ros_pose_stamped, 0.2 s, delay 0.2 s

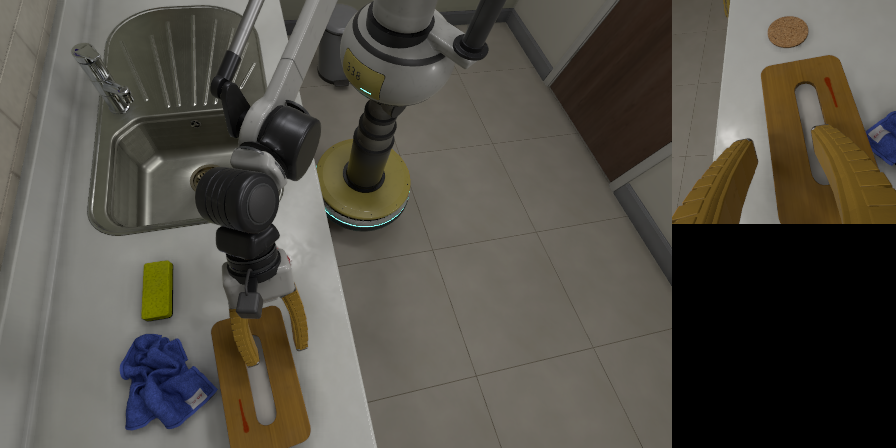R 787 407 1016, 28 51 -81, 90 -44 3, 56. Camera 791 478 1585, -35 -26 -90, -72 69 8
pose: {position: {x: 0.7866, y: 0.4069, z: 1.0163}, orientation: {x: -0.805, y: -0.509, z: -0.267, w: 0.148}}
gripper: {position: 0.0560}

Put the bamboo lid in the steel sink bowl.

pose: {position: {x: 0.8025, y: 0.4355, z: 0.9841}, orientation: {x: -0.805, y: -0.509, z: -0.268, w: 0.148}}
gripper: {position: 0.0556}
